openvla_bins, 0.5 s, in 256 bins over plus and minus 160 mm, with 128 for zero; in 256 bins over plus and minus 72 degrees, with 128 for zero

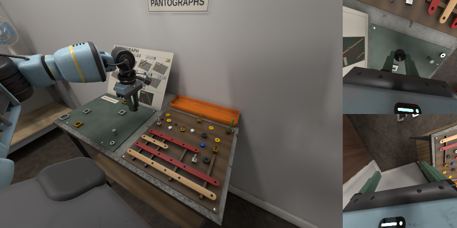R 302 142 122, 0 78 63, -83 -36 44, 110. L -172 -35 579, 0 78 63, -42 57 -71, 29. Base. Head 34 39. Camera 415, 0 -78 -63

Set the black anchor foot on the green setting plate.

128 128 128 128 128 128 255 33 126 131 128 113 115 0 128 128 128 128 128
